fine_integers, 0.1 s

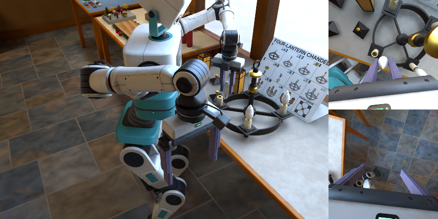R 234 -620 1144, 0 0 -100, -77 -64 0, 128. L 359 68 945, 0 0 -100, 91 -43 0, 33. Base. Camera 264 -1138 1701, -14 80 -59, 99 13 -5
23412,-61963,114418,-28461,13269,9,12800,35937,6839,94542,26494,16829,50,3277,0,0,0

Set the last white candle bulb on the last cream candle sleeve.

23384,-61923,114461,-28467,13272,1,12800,34235,8701,94499,26535,16819,32,27,-9,2,-5
